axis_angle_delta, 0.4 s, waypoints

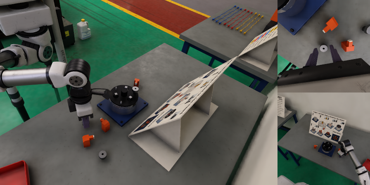R 682 -40 891, 1 0 -100, 92 -38 1, 40. Base. Camera 1065 -232 1467, -44 55 -71, 70 70 12

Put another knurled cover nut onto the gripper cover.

position: 0.0 0.0 -1.8; rotation: 0.58 0.15 -0.80 0.7
base: 0.0 0.0 0.0
